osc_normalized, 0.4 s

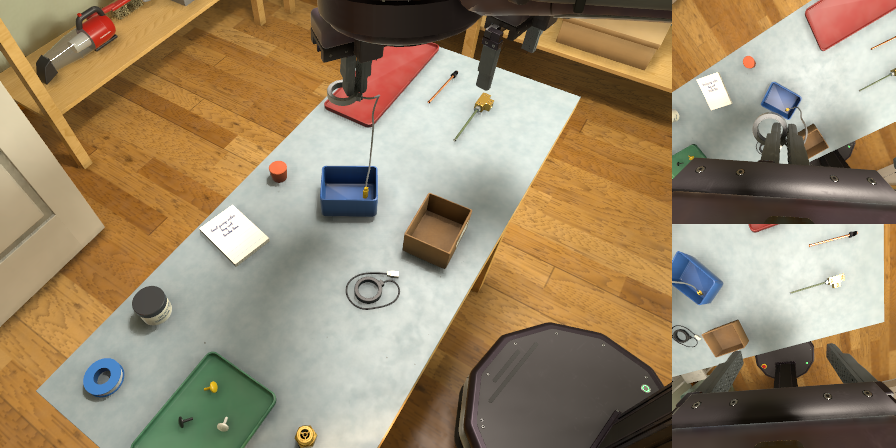R 443 -32 244, 0 0 -100, 0 -100 0, 110. L 560 179 265, 9 -2 -100, -40 -92 -2, 8. Camera 167 590 732, 42 -39 -82, -71 -70 -3

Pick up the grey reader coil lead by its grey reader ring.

[0.000, 0.000, 0.000, 0.000, 0.000, 0.000, -1.00, -0.335, -0.032, 0.266, -0.001, -0.012, 0.118, 1.00]
